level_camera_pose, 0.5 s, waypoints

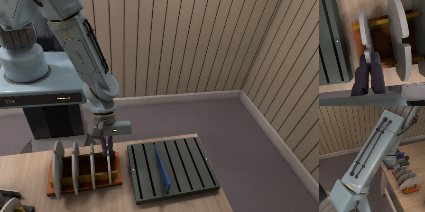R -100 570 418, 13 85 -52, -97 0 -24, 5. Camera 641, 7 66 75, 99 -10 0
R475643354513585448403500476005

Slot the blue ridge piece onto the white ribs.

R475642354513585448403500476018
